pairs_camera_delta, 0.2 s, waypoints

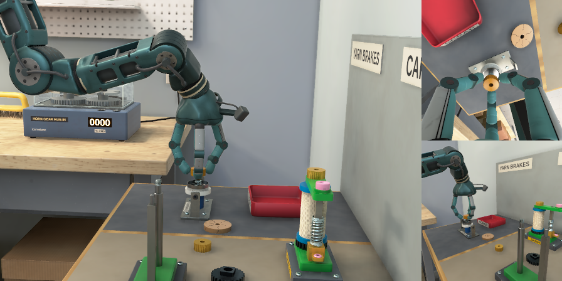R -26 56 1108, -3 98 20, -83 8 -54, 33, tips 0 -26 152, 21 12 152, -21 12 152. Camera 365, 3 -98 -20

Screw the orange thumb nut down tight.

position x=+1 y=+0 z=+0 rotation rx=+0.8 ry=-28.4 rz=-5.8 grip=+2 thumb thumb_x=+0 thumb_y=-1 thumb_z=+0 index index_x=+1 index_y=+1 index_z=+0 middle middle_x=-1 middle_y=+1 middle_z=+0
